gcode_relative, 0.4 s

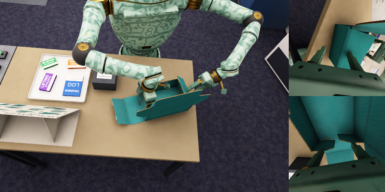R 542 -104 845, 3 -16 -99, 99 13 1, 87. L 521 165 833, 6 -71 -70, 6 -70 71, 68. Base. Camera 971 -241 1745, -44 15 -88, 20 98 6

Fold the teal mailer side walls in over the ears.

T1 G91 G1 X0.0 Y0.0 Z0.0 A0.0 B0.0 C0.0 S87.8
T2 G91 G1 X3.2 Y-35.1 Z7.6 A0.9 B0.0 C0.2 S68.2
